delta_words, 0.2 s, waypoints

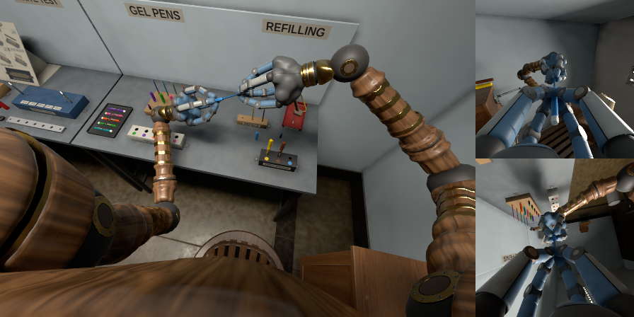R 17 422 465, -86 47 18, -49 -73 -46, 0, tips 0 -9 179, 10 0 179, 0 10 180, -10 0 179. L -85 480 490, 84 -50 -21, -21 -66 73, 7, tips 0 12 178, 13 0 179, 0 -14 179, -13 0 179. Camera 772, 0 87 48, 100 0 0

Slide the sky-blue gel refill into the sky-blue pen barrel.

R left 27 down 15 away 6 tipaway 0t500509495i489499494m501485491r512500493 L right 0 close 7t500493496i487499493m501511494r514501492
